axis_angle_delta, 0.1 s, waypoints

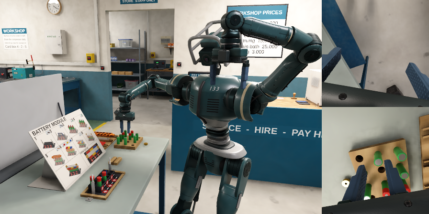R 269 -470 115, 3 2 -100, 57 -82 0, 31. L 330 254 494, 0 0 -100, 0 100 0, 110. Base. Camera 1078 711 610, -67 -71 -23, -73 68 1

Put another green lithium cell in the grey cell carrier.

right position: -6.9 -5.2 -1.5; rotation: -0.50 0.84 0.19 1.8
left position: 0.0 0.0 0.0
base: 0.1 0.0 0.0
